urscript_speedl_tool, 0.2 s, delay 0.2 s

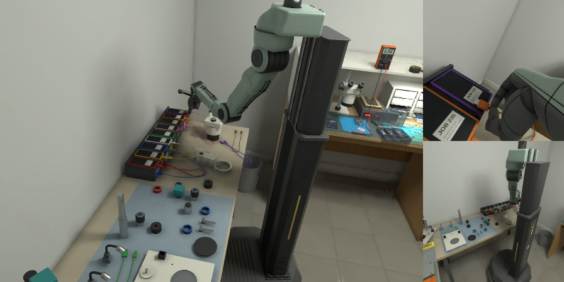R -82 900 1828, -20 98 3, 13 0 99, 0, tips 22 45 129, 25 63 131, 8 54 78, -13 51 69. Base. Camera 1745, 3 52 86, 100 -6 0

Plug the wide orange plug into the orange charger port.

speedl(in_tool([-0.082, 0.022, 0.131, -0.07, -0.05, 0.17]), a=5)
rq_move(254)
set_thumb([-0.005, 0.000, 0.006])
set_index([0.000, 0.000, 0.000])
set_middle([0.000, 0.000, 0.000])
set_ring([0.000, 0.000, 0.000])
set_base([0.000, 0.000, 0.00])
